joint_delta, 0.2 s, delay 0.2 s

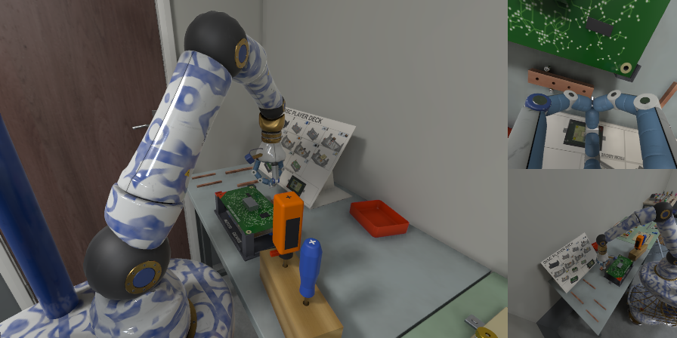R joints -6 28 23 94 -12 60 -33, 502 190 76, 1 0 -100, 40 91 1, 3, tips 0 -10 132, 8 5 131, -8 5 132. Torso joints 466. Base. Camera 38 -328 437, 56 73 -40, 79 -61 0

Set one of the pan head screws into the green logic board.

R469453527548508504512497t500501499i497498498m503499498
